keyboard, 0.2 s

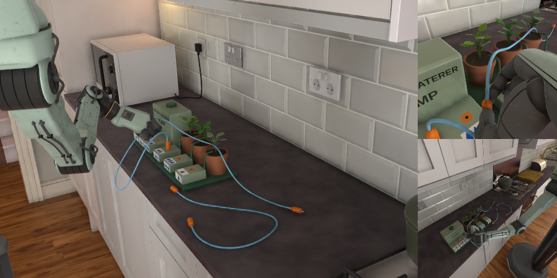R -247 629 1604, 30 81 50, 87 -3 -48, 2, tips 22 40 128, 25 69 131, 8 54 75, -14 52 67. Base. Camera 711, -2 38 92, 100 6 0

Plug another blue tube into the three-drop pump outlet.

> f4 x2
